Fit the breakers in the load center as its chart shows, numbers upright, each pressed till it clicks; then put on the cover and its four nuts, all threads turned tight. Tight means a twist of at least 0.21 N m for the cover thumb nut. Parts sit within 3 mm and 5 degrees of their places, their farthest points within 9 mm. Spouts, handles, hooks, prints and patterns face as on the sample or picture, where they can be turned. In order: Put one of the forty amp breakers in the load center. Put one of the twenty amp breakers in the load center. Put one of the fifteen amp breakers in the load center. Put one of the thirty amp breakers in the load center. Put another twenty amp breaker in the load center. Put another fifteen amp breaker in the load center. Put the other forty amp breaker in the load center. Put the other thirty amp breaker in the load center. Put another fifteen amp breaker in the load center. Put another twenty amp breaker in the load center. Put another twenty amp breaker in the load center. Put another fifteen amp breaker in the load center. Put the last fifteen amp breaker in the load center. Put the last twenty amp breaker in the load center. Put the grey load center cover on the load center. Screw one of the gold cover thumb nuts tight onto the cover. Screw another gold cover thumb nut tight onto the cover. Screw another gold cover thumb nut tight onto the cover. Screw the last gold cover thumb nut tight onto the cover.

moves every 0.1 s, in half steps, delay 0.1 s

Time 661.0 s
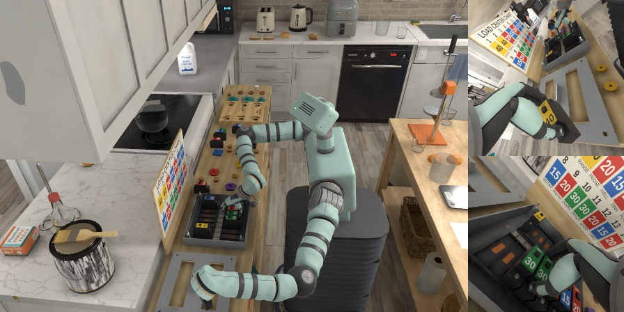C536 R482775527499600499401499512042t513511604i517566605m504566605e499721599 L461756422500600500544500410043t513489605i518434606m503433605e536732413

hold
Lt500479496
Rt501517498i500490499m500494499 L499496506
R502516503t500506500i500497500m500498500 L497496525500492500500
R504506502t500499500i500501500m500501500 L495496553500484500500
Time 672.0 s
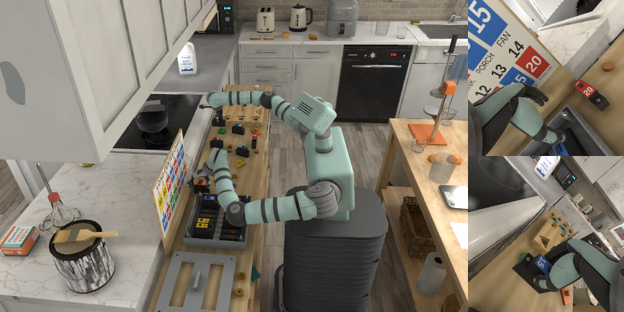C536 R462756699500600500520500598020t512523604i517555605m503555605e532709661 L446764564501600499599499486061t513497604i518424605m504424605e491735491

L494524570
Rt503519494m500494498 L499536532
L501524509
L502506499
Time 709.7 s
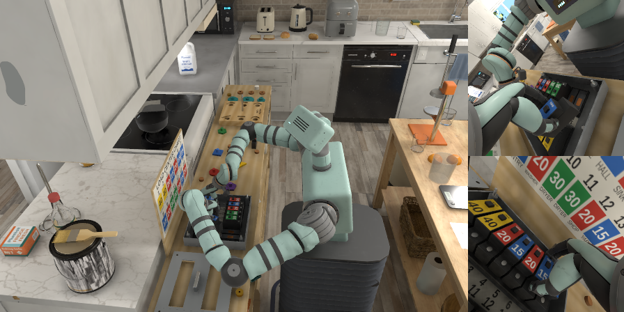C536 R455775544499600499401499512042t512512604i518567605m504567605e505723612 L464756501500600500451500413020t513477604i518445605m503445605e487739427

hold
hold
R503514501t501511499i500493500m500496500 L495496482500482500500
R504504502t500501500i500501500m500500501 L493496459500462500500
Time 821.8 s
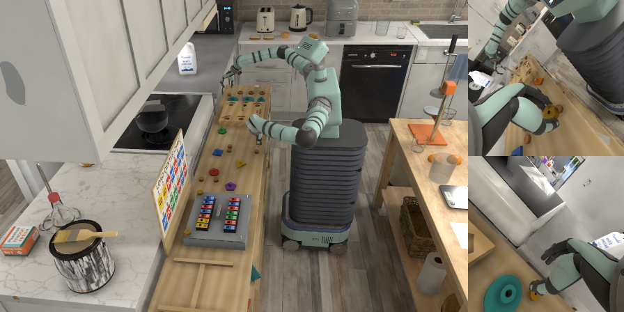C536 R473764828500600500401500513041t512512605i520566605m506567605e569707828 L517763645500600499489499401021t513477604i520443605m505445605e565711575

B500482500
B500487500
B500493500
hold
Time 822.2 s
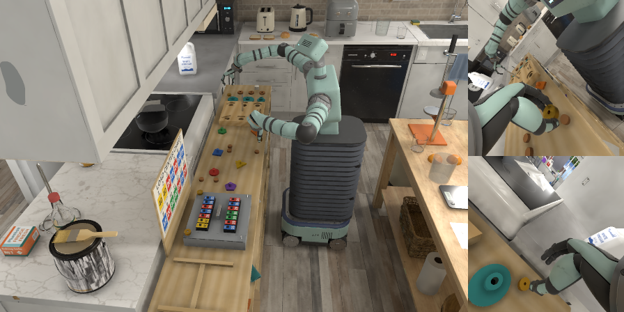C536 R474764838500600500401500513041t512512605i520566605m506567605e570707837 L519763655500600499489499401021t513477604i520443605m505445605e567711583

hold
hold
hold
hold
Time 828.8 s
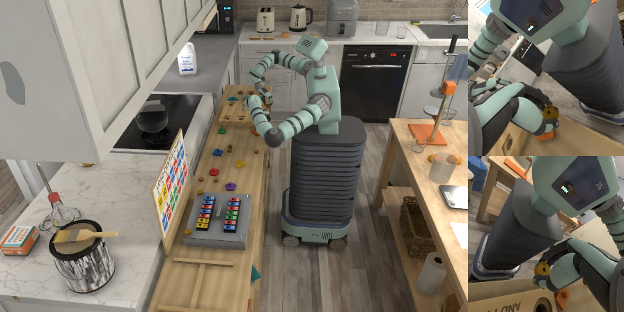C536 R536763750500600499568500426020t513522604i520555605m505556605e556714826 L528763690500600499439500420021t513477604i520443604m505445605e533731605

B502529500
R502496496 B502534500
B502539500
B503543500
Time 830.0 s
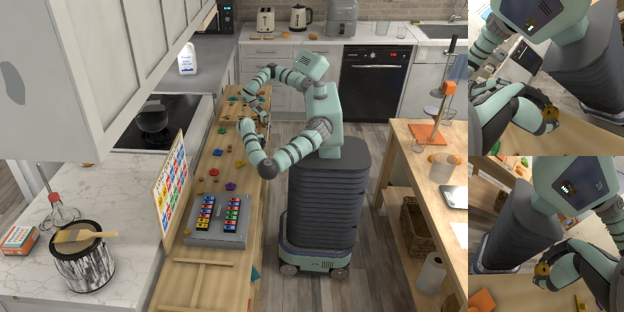C536 R524763689500600500568500426020t513522604i520555605m505556605e544714765 L517763629500600500440500420021t513477604i520443604m505445605e522731544

B504571500
B504572501
B504572501
B504571500
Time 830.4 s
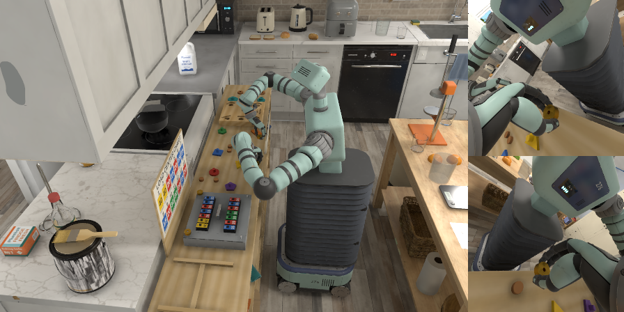C536 R518763657500600500568500426020t513522604i520555605m505556605e538714734 L511763597500600500440500420021t513477604i520443604m505445605e517731512

B504570500
Lt502485496i498508498 B504569500
B504568500
B504565500
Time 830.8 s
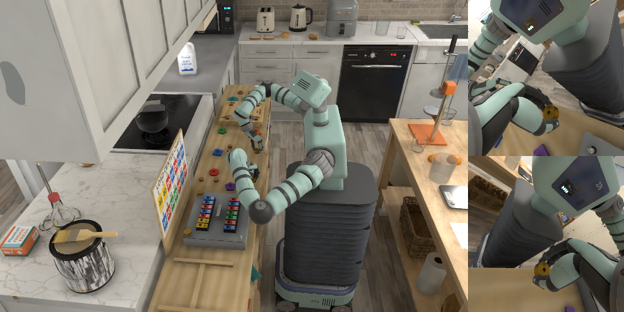C536 R513763626500600500568500426020t513522604i520555605m505556605e533714703 L505763566500600500440500420021t513477604i520443604m505445605e511731481

B504562500
B504560500
B503556500
B503552501
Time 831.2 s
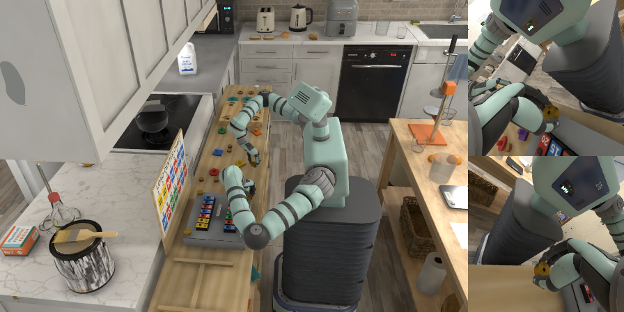C536 R507763598500600500568500426020t513522604i520555605m505556605e527714675 L500763538500600500440500420021t514477604i519443604m505445605e506731453

B503548501
B502544500
B502539500
B502533500
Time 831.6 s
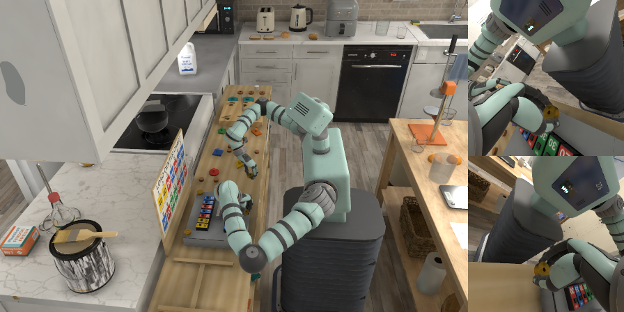C536 R503763576500600500568500427020t513522604i520555605m505556605e524714653 L496763516500600500440500420021t514477604i519443604m505445605e502731432

B502528500
Lt500484496 B501522500
B501517500
B501511500
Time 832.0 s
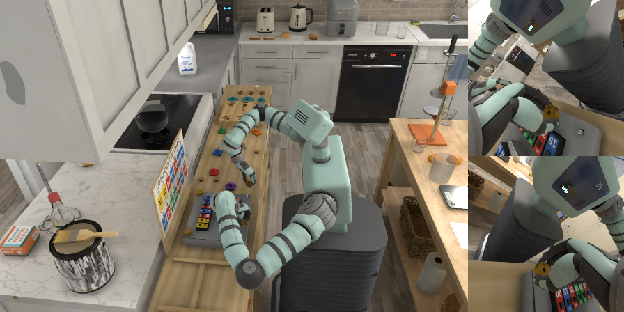C536 R501763563500600500568500427020t513522604i520555605m505556605e521714640 L494763503500600500440500420021t514477604i519443604m505445605e500731419

B500505500
hold
hold
hold
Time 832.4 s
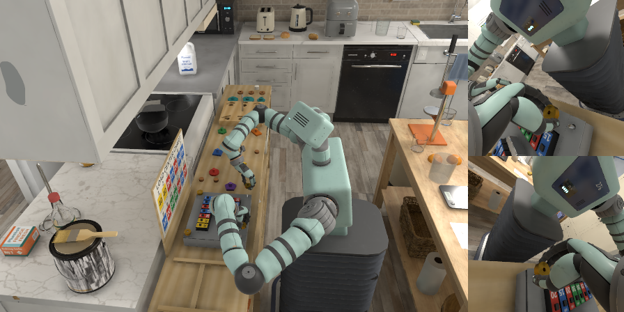C536 R501763560500600500568500427020t513522604i520555605m505556605e521714637 L493763500500600500440500420021t513477605i519443604m505445605e499731416

hold
hold
R499498487 L499498487t499484495i500508498m500507498
R496498479 L495498477
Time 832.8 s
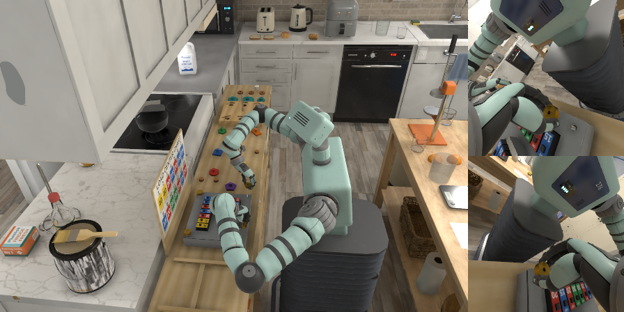C536 R501763561500600500568500427020t513522604i520555605m505556605e521714637 L493763501500600500440500420021t513477605i519443604m505445605e499731416

R495502477 L493502474
R496504479 L493504478
R499502487 L496502486
hold
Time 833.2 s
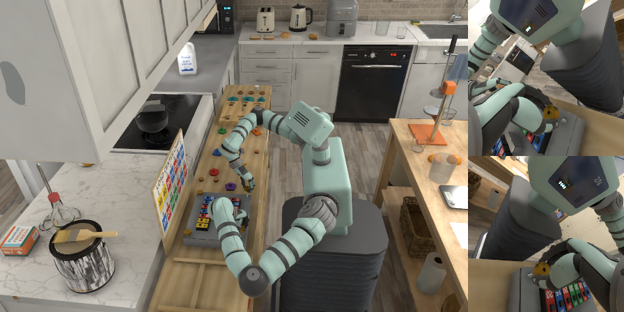C536 R499764556500600500568500427020t513522604i520555605m505556605e517716634 L492764495500600500440500420021t512477604i520443605m505444605e502731412

hold
hold
hold
R504508502 L504508502
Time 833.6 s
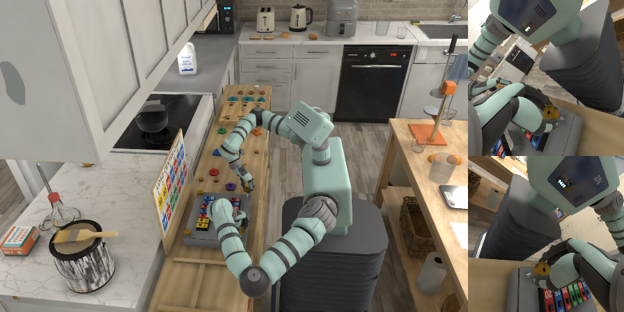C536 R499764555500600500568500427020t513522604i520555605m505556605e517716634 L491764495500600500440500420021t512477604i520443605m505444605e503730412

R505516504 L502518503t502485496m500509497
R502518503 L502518503501502502500
R501516502 L501516502
R503514501 L502512499500500500500
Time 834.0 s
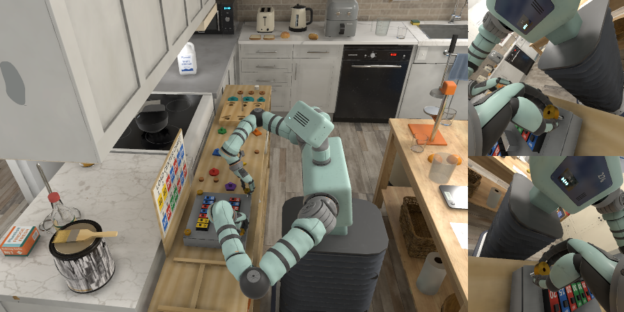C536 R499768556500600500568500427020t513522604i520555605m505556605e517718634 L491768495500600500439500421021t512477604i520443605m506445605e503733412

R503510501 L503508501
R503508501 L503508501
R503508501 L503512501
R503508501 L503510501
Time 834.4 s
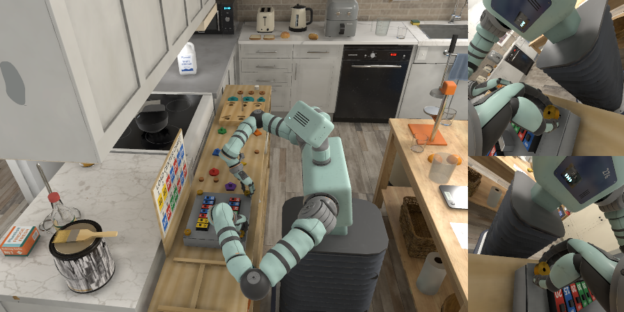C536 R499771556500600500568500427020t512522604i520555605m505556605e517720634 L491771495500600500439500421021t512478605i520444604m506445605e503734412

R503506501500504500500 L503506501500502500500
R503502501500518500500 L503500501500518500500
R503498501500536500500 L503500501500538500500t502483495m500507497
R503498501500554500500 L504500502500554500500
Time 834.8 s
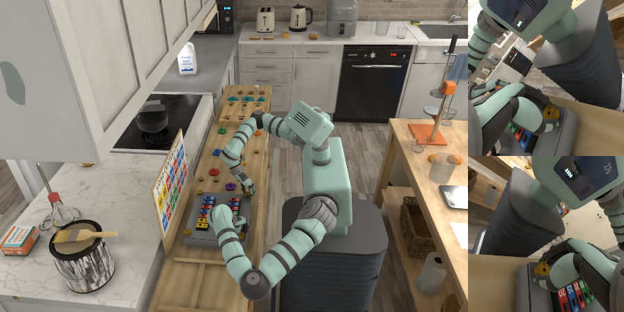C536 R499773556500600500563500422020t512523604i520555605m505556605e518721635 L491772495500600500435500424021t512478605i520444604m506445605e502736414

R500498500500564500500 L504500502498564501500
R502498499500560500500 L503500501498560501500
R503498501500546500500 L503498501500548500500
R500498500500526500500 L504498500500526500500
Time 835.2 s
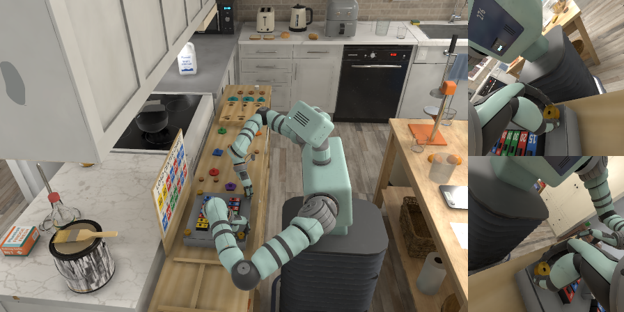C536 R499773556500600500525500403020t512523604i520555605m505556605e525719641 L491773496500600500409500459021t513478605i520444604m506446605e496735422

R500498500 L503500498500508500500
L502500499500502500500
hold
Rt501513497i499494499m500492498 Lt500487496i499505498m499505498
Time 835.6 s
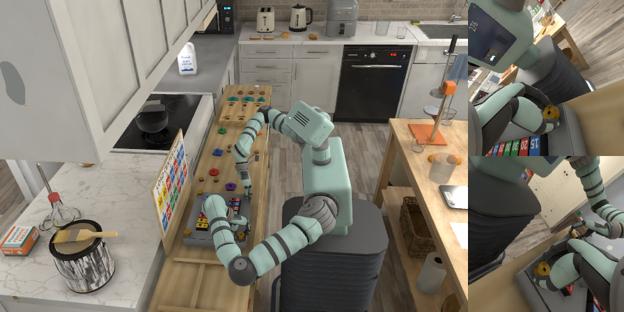C536 R499773556500600500513500401020t512523604i520555605m505556605e527718642 L491773496500600500405500470021t514478605i520444604m506446605e494734424

Rt500504499i500498499m500497499 L503500498t500496499i500502499m500502499
Rt500499500i500501500m500501500 L505500497t500501500i500499500m500499500
Rt500499500i500501500m500501500 Lt500501500
R502498499t500498500i500502500m500502500 L506498501t500501500i500498500m500498500
R512498485e491496494 L513498513i500498500m500498500
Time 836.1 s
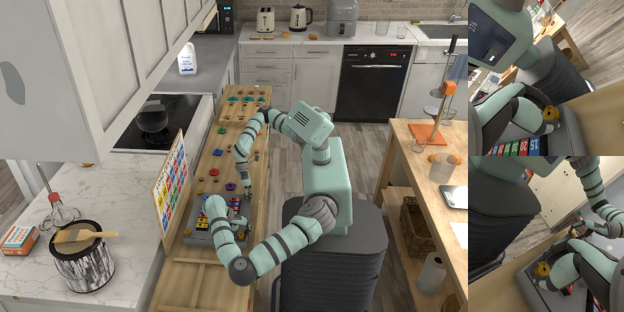C536 R499773556500600500513500401023t512521604i521556605m505558605e527718642 L492773496500600500405500470024t513480605i520444604m505445605e494734424

R523498473 L522498524i500499500
R525498472i499500500 L526496526i500501500
R524498482t502508499i500499500 L520496520t500493499i500502500
R516496521t501512499 L479496504t502491499
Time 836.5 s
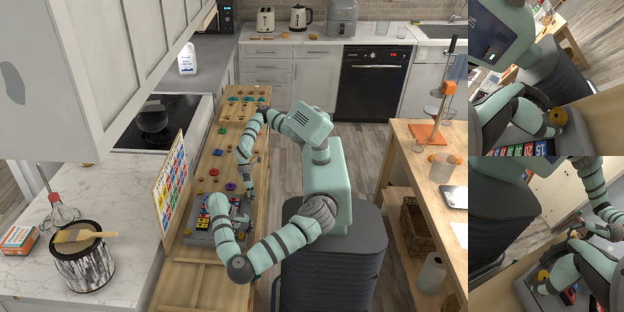C536 R502773552500600500513500401035t511510605i520558605m505559605e525718641 L494773500500600500405500470033t512488605i520442604m506443605e493735427

R505496556t500512498 L442498487t503491499
R487498539t500504499i500501500 L465498477t501497499i500499500m500498500
R470498505t500499500 L502498470t500501500i500499501
R457498492 L513500456
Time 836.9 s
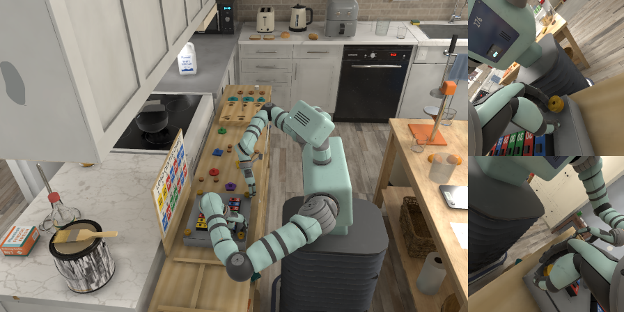C536 R504773559500600500513500401025t512522604i521557605m505562606e531717645 L488773499500600500405501470025t514480604i520441605m506443605e492734428

R450500496m499491498 L505500452i500505500
R455500512m499489498 L492500458i500505499
R470500516i497490499m500494498 L487498472i500501499m500506499
R499500487i497486499m500499500 L519498504m500508499
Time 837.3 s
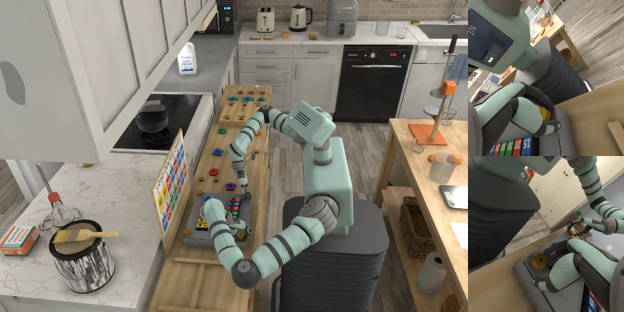C536 R495772558501600500514500401031t512520604i522569606m505559605e527718642 L490773490500600501405500470030t514481604i520443605m506435606e496733420

R524498452i498486498m500502500 L552496534i500499500m500508498
R536498463i499492499m500506502 L536496539m500505499
R536496489i500499500 L506496532t499500500i500499501m500501500
R532496499i501504500 L499496529t496497500m500498501e485514528
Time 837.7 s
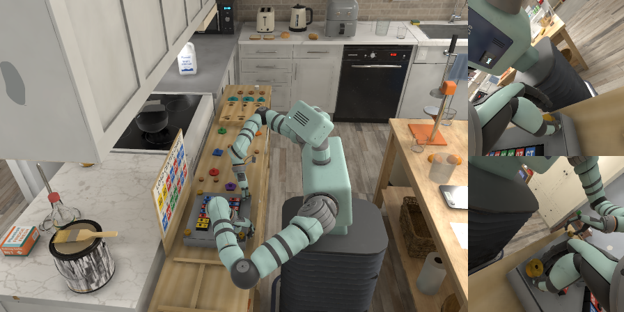C536 R497773553500600500513500401025t511518604i519554604m505558605e524719640 L495773494500600500405500470029t516484605i520442605m506443604e495734422

R532498494t506504501i501505501 L508496531t494495500
R531498485t508508501e493494497 L516496530t493491499
R528496487t509512500 L516496521t494487499
R517496523t507516499 L478496502t498487498
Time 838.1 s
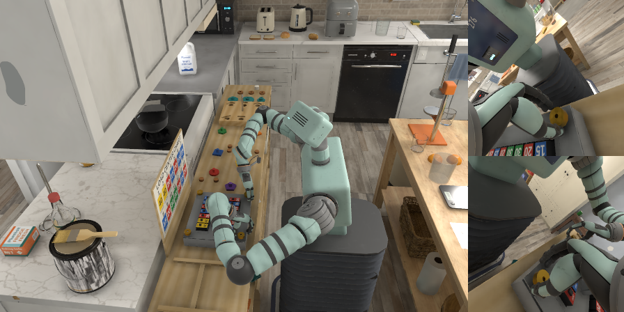C536 R502773552500600500513500401037t510509605i520558605m505560606e525717641 L495773500500600500405500470035t512489605i520441605m506441605e493736427

R502496556t503513498 L441496485t501491499
R484498538t499503499 L462498477t502500500
R469500503t497497500 L501500471t502503501
R457500492m499495499 L515500460
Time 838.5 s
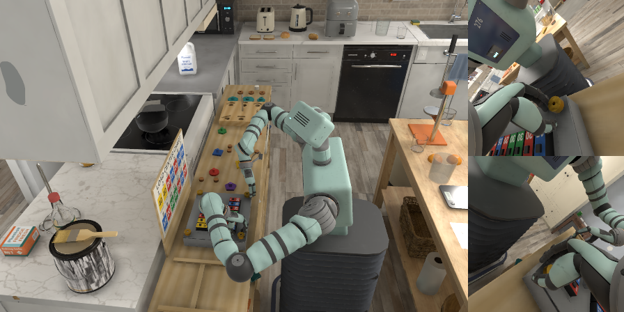C536 R503773559500600500514500401024t516524604i520559605m506564606e531716645 L488772498500600500405500470024t511477604i519438606m506441605e492734427

R451500498m499491498 L506500454t501503500i501505499
R458498512t499498500m499490497 L492500458m500502499
R470498516i498491498 L489500471i500501500
R498500485i498487498m500500501 L519498504m499508498
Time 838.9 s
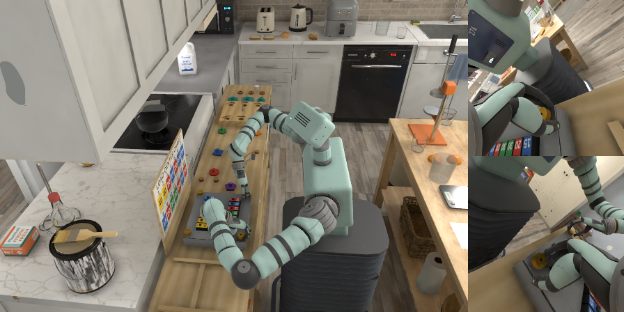C536 R496773558501600500514500401031t513520604i522568606m505560605e527718642 L490773491500600501405500470030t512480605i520441605m506435606e496733420

R526498451i498487498m500502501 L550496535i500499500m499508498
R536498463i499492499m500505502 L536496539m499505499
R534496490i500499500 L508496531m500501500
R532496499i501503501m500501500 L501498528t497496500m500498501
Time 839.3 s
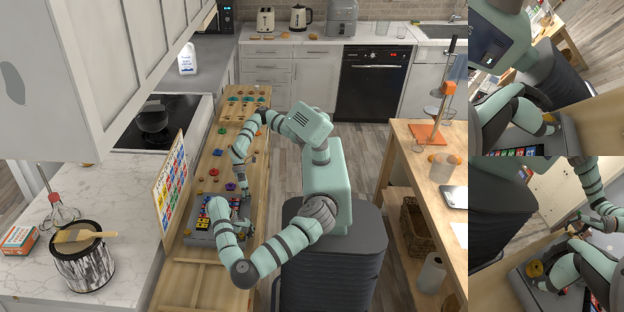C536 R496773553500600500513500401025t513519604i519556604m505558605e524718640 L495773493500600500405500470028t514483605i520441605m505442604e495734422

R532498494t506504500i501505501 L506498529t494494500
R529498486t508508500 L515496528t493490499
R526496486t508513500 L515496524t494487498
R516496521t505515499 L479496504t498486498
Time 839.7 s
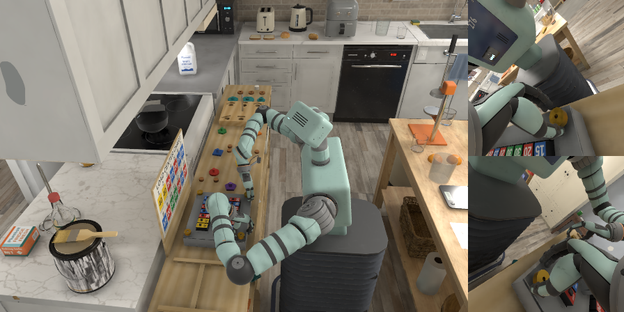C536 R502773552500600500513500401037t511510605i520559605m505559605e525718641 L495773500500600500405500470036t512489605i520441605m505441605e493735427

R503496557t502513498 L441498485t500491499
R485498540t499502500 L462498477t502500500
R469500503t497497500 L502498470t502503501
R457498492t497495501m499496499 L512500459t502504501
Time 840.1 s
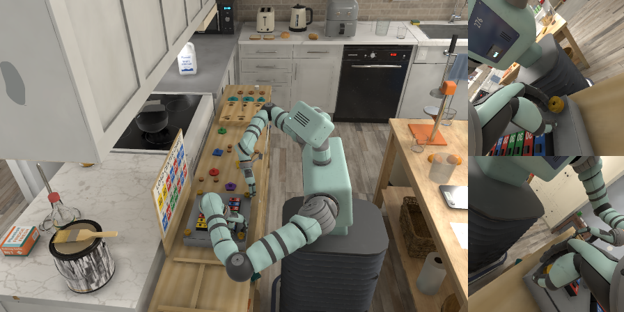C536 R503773559500600500514500401024t516524604i520559605m506563606e531717645 L488773498500600500405500469024t510476604i520438606m505441605e492734427

R451500498m498491498 L506500454i500504500
R457500511m499490498e487498491 L492500458t501502500i500505499
R470498516i498490499 L488500470i500501500
R498498485i498487499m500500501 L519498504m500508498
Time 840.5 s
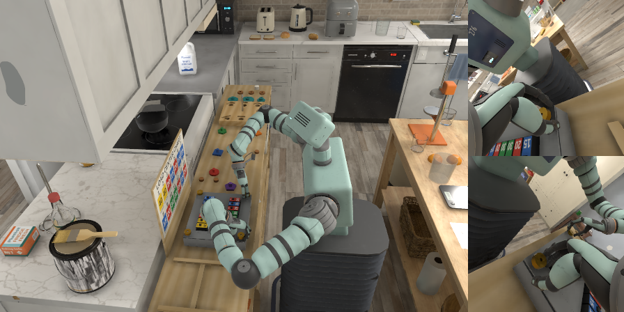C536 R495773558501600500514500401032t513519605i522569606m505559605e527718642 L490773490500600501405500470030t512480605i520441605m505434607e496733420

R526500451i498487499m500502501 L550496535m500508498
R536498463i499492499 L536496539m500506498
R534496490i500499500 L508496531m500501500
R532496499i501503501 L499496529t497497500m500498501
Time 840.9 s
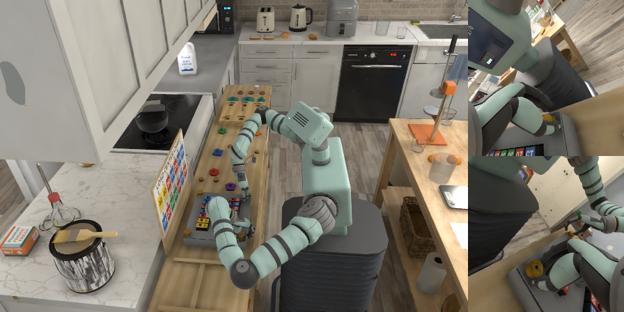C536 R497773553500600500513500401027t511518605i519555605m505559605e523718640 L495773494500600500405500470029t516484605i520441605m506443604e495734422

R532496494t506505500i501505501 L505496530t493495499
R529498486t508509499 L515496528t492491499e492516524
R526496486t508513499 L517496523t493487498
R517496523t505515498 L479498504t497486498
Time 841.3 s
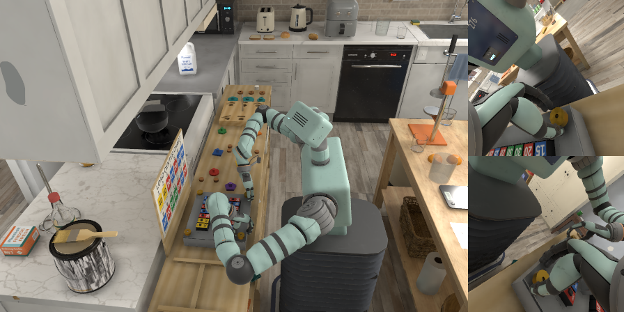C536 R502773552500600500513500401037t511509605i520559606m505559605e525717641 L495773500500600500405500470035t512489605i520441605m506441605e493735427

R503498557t502513498 L441498485t500492499
R484498538t499502500 L462498477t502500501
R472498504t497497501 L500498474t503504501
R476500492m499496499 L509500477
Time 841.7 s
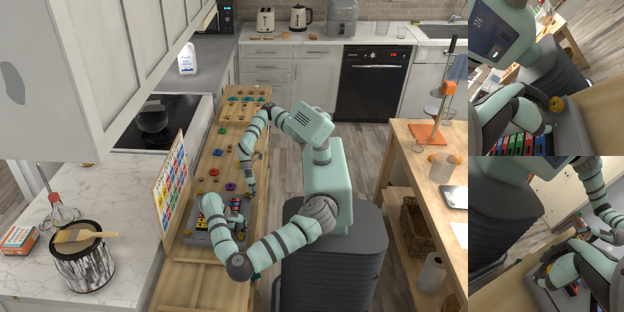C536 R503773559500600500514500401024t516524604i520559606m506563606e531716645 L488773498500600500405500470024t510477604i520438606m506441605e492734428

Rt498497500m499492498 Li500504499
Rt499498500m499490497
Ri500499499m499490497 Li500506499
Rm499489497 Li500507499
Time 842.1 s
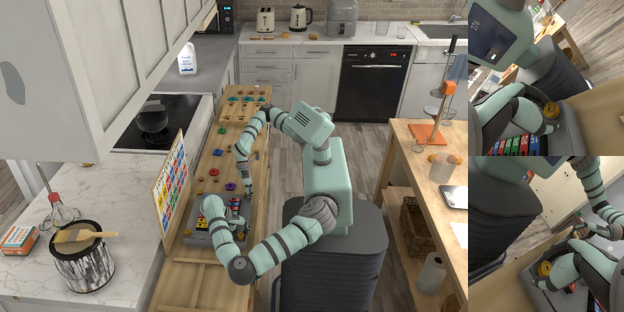C536 R500773558501600500514500401030t513520604i520560606m506565606e529717644 L490773496500600500405500469029t512480604i520437606m506440606e493734425

R497498502i499499499m499488497 L500498496
R479498501m499487497 L503498479i499508499m500501499
R463498505m499486496 L503498463
R460498516i499495500m499486496 L492498460i499507499
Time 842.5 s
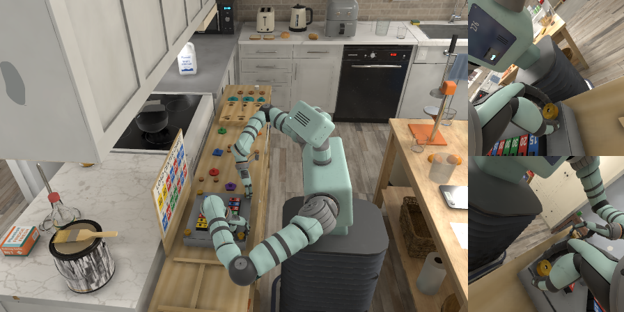C536 R499773558501600500514500401031t513519604i521563605m506564606e528717643 L490773494500600500405500469029t512480604i520439605m505438606e494734424

R471498518i498490499 L489498471i500501500m500507498
R499498484i499486499m500504502 L519498504i500497501m499509498
R525498449i499487498m501508503 L550498535i500496501m499509498
R535496462i500493499 L536496539m499506499
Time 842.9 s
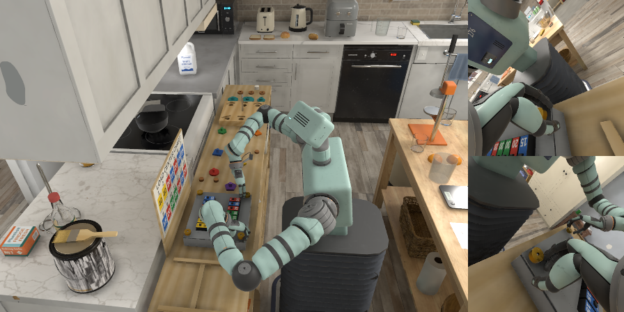C536 R493773557501600500513500401024t513519604i519560605m505551603e526718641 L491773489500600500405500470026t512480604i520444605m506439605e497733420

R535496492i500499500m500504501 L508496531i500498500m500501500
R533496500i501504501m500502500 L499498529m500498501
R532498494t506505500i501505501e501492502 L508496531t494494499m500496501
R529498486t507509500e494494494 L516496530t493491499
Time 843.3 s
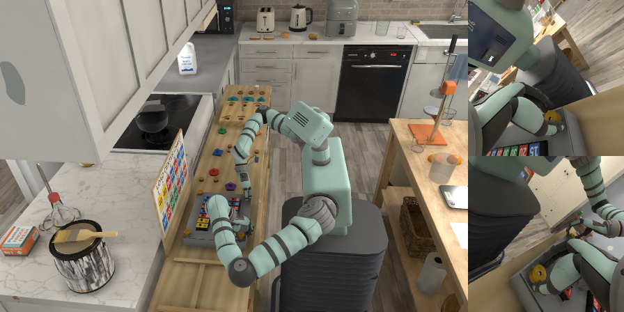C536 R499773553500600501513501401030t507514605i519555605m505559605e525718641 L494773496500600500405500469031t518486605i520441605m505444604e494735424

R525496487t508513499 L516496521t494486499
R516496521t505515498 L478496502t498486498
R505498556t502513498 L441498485t501493499
R484498538t499502500 L462498477t502501500
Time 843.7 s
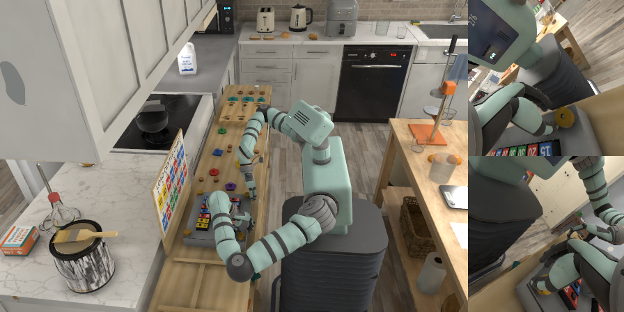C536 R504773554500600500513500401026t515520604i520559605m505559605e527716642 L493773501500600500405500470026t510479604i520441605m505440605e492735428

R469498503t497497501 L501498471t502504501
R457498492t497495501 L512500459t502504501
R451500498m498492499 L505500452i501504499
R457498511m498490498 L494500457i501505499
